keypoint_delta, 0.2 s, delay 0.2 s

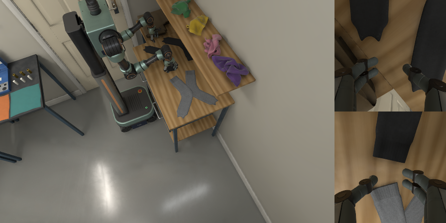R -46 1293 1023, 11 99 6, 87 -12 47, 46, tips 0 -33 146, 12 31 147, -12 31 147. L -193 1293 1390, 12 99 5, -30 8 -95, 46, tips 0 32 145, 12 -31 147, -12 -31 147. Base. Camera 2148, -6 90 44, 100 6 0

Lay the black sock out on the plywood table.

R500509500496501498504499502t500500500i500500500m500500500 L500509500499500496501499504t500500500i500500500m500500500 B500500500
